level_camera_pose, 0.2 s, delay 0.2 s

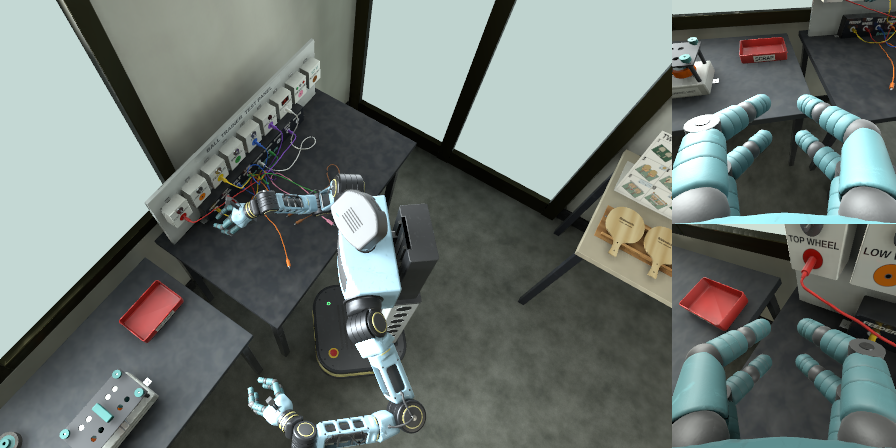R -372 1503 760, -81 59 -7, 5 18 98, 22, tips 19 -19 131, 19 19 131, -19 19 131, -19 -19 131. L -192 1477 192, -65 42 63, 70 0 72, 21, tips 19 19 131, 19 -19 131, -19 -19 131, -19 19 131. Base. Camera 1731, 2 89 45, 100 -3 0
R407876440419559493505518598022t500500500i500500500m500500500r500500500 L452869298435542563570500572021t500500500i500500500m500500500r500500500 B500500500

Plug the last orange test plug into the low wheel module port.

R415878440436567464478530593022i500499500m500501500 L452869298435542563570500572022
